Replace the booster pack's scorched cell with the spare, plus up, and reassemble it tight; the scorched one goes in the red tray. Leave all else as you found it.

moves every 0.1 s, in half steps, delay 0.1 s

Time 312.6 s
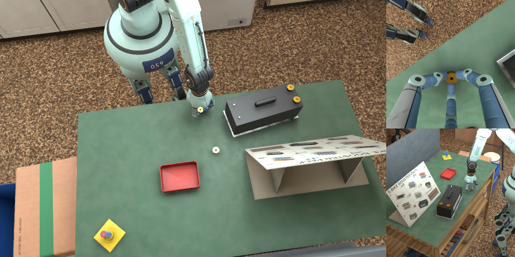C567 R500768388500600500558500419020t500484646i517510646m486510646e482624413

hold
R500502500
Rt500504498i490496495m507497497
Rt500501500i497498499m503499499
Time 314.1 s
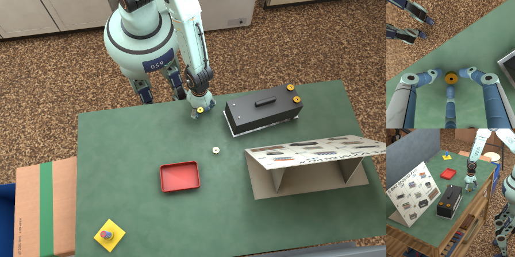C567 R500768388500600500559500419039t500472647i524514646m476514647e482624412

R500484500
R500466500500504500500
R500438500500522500500
R502412501500544500500
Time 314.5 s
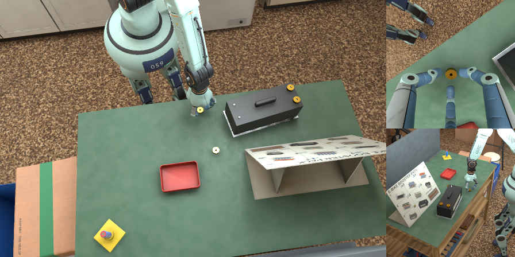C567 R500763388500600500556500417039t500472647i524514646m476514647e481622415

R507392500502564501500
R519384502502578501500
R550404507503586500500
R583434512503588500500
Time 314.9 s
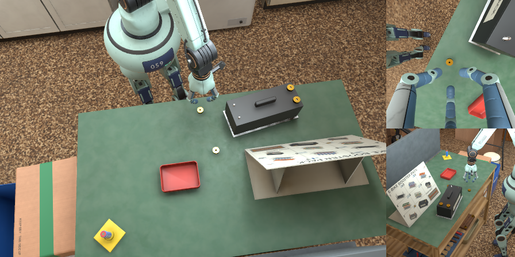C567 R505737388500600500499500400039t500472647i524514646m476514647e471608432

R615468513502586501500
R630492517500582500500
R636500519500582500500
R637502520501582498500
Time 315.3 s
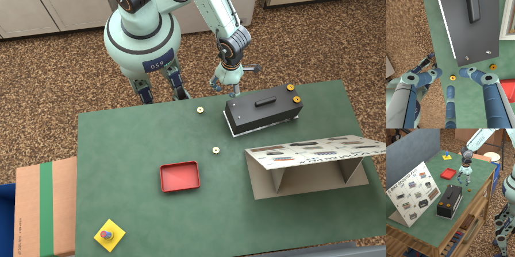C567 R528733391499600500446499416039t500472647i524514646m476514647e478610433

R636502519501580498500
R637502517501580498500
R637502517500580497500
R631504518500578497500
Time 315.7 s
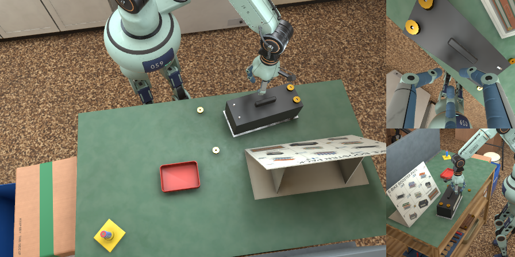C567 R562733395499600500404499471039t500472647i524514646m476514647e499623432

R617502517500570497500
R595504513501558498500
R562510507501542498500
R530516503498526499500
